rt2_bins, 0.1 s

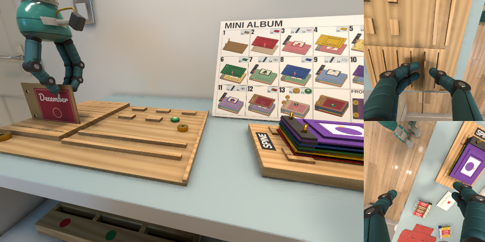R 422 -194 1030, 0 0 -100, 75 66 0, 114, tips 0 -66 145, 12 65 147, -12 65 147. L 368 451 964, 0 -1 -100, -96 -27 0, 18, tips 0 18 146, 12 -17 147, -12 -17 147. Base. Head 30 21. Camera 185 46 1020, 81 47 -36, 50 -87 0

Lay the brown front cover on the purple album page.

0 128 128 128 128 128 128 24 128 128 128 128 128 128 128 128 128 128 128 128 128 128 128 232 128 124 129 128 132 128 128 132 128 128 128 128 128 128
